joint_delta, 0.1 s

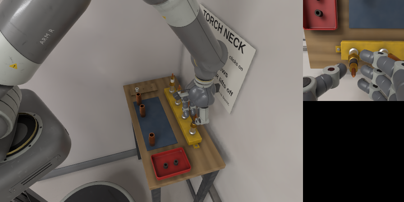R joints 30 44 11 100 -24 43 -82, 577 -211 1009, 0 0 -100, 53 85 0, 24, tips 0 -24 176, 30 20 177, 0 23 178, -30 20 177. Torso joints 937. Base. Camera 126 -442 1611, 47 50 -73, 71 -71 -3

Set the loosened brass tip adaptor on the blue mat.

R455493440500573497715501t500500500i500502501m500500500r500502501 B500500500
